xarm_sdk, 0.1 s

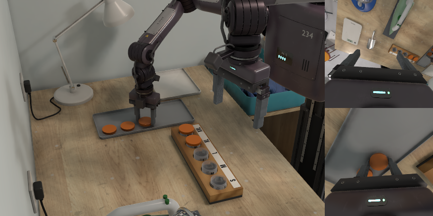R 372 -465 825, -1 0 -100, -49 87 0, 55. L 558 178 1269, 0 0 -100, 0 -100 0, 110. Base. Camera 1148 722 1774, -49 -68 -53, -81 59 -1
right.set_servo_cartesian([372.1, -464.8, 825.1, 179.9, -0.3, -150.8])
right.set_gripper_position(423)
left.set_servo_cartesian([558.1, 178.4, 1269.0, -180.0, -0.1, 0.0])
left.set_gripper_position(850)
base.move(0.0, 0.0, 0.0)

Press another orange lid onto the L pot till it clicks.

right.set_servo_cartesian([372.0, -464.1, 858.0, 180.0, -0.2, -150.9])
right.set_gripper_position(354)
left.set_servo_cartesian([558.0, 178.5, 1269.1, -180.0, -0.1, 0.0])
